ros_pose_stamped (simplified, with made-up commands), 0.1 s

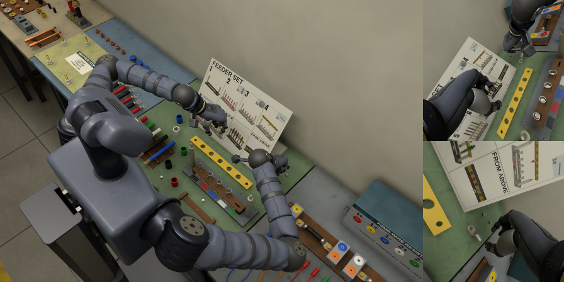R 564 -163 876, 5 -39 -92, 92 37 -11, 15, tips 15 25 125, 16 68 125, 6 43 75, -10 40 66, -22 40 60. L 480 79 1003, 0 0 -100, -82 57 0, 14, tips 15 -27 124, 15 -67 126, 6 -44 74, -10 -40 66, -21 -39 60. Base. Camera -94 -491 2027, 42 43 -80, 72 -70 0
right_pose: {position: {x: 0.5642, y: -0.1627, z: 0.8762}, orientation: {x: 0.542, y: 0.817, z: -0.150, w: 0.130}}
right_gripper: {position: 0.0155}
right_thumb: {thumb_x: 0.0153, thumb_y: 0.0255, thumb_z: 0.1246}
right_index: {index_x: 0.0156, index_y: 0.0684, index_z: 0.1252}
right_middle: {middle_x: 0.0062, middle_y: 0.0435, middle_z: 0.0746}
right_ring: {ring_x: -0.0098, ring_y: 0.0401, ring_z: 0.0659}
right_little: {little_x: -0.0216, little_y: 0.0396, little_z: 0.0596}
left_pose: {position: {x: 0.4800, y: 0.0792, z: 1.0029}, orientation: {x: -0.463, y: 0.886, z: 0.001, w: 0.000}}
left_gripper: {position: 0.0138}
left_thumb: {thumb_x: 0.0152, thumb_y: -0.0267, thumb_z: 0.1244}
left_index: {index_x: 0.0152, index_y: -0.0673, index_z: 0.1256}
left_middle: {middle_x: 0.0062, middle_y: -0.0437, middle_z: 0.0738}
left_ring: {ring_x: -0.0100, ring_y: -0.0401, ring_z: 0.0659}
left_little: {little_x: -0.0211, little_y: -0.0393, little_z: 0.0599}
base: {forward: 0.0000, left: 0.0000, turn_left: 0.000}

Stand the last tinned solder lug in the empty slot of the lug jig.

right_pose: {position: {x: 0.5660, y: -0.1644, z: 0.8632}, orientation: {x: 0.599, y: 0.768, z: -0.148, w: 0.176}}
right_gripper: {position: 0.0159}
right_thumb: {thumb_x: 0.0154, thumb_y: 0.0248, thumb_z: 0.1239}
right_index: {index_x: 0.0155, index_y: 0.0686, index_z: 0.1252}
right_middle: {middle_x: 0.0061, middle_y: 0.0431, middle_z: 0.0739}
right_ring: {ring_x: -0.0098, ring_y: 0.0401, ring_z: 0.0656}
right_little: {little_x: -0.0214, little_y: 0.0396, little_z: 0.0597}
left_pose: {position: {x: 0.4802, y: 0.0794, z: 1.0028}, orientation: {x: -0.463, y: 0.886, z: 0.001, w: 0.000}}
left_gripper: {position: 0.0143}
left_thumb: {thumb_x: 0.0154, thumb_y: -0.0267, thumb_z: 0.1244}
left_index: {index_x: 0.0155, index_y: -0.0666, index_z: 0.1255}
left_middle: {middle_x: 0.0061, middle_y: -0.0439, middle_z: 0.0740}
left_ring: {ring_x: -0.0100, ring_y: -0.0401, ring_z: 0.0658}
left_little: {little_x: -0.0217, little_y: -0.0394, little_z: 0.0594}
